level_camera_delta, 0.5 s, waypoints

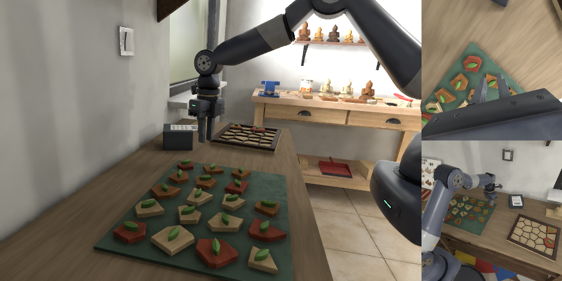R -3 242 783, 0 100 0, 68 0 73, 24. Base. Camera 344, 2 30 95, 100 -5 0

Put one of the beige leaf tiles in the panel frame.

R446500373500423500500 B500500500
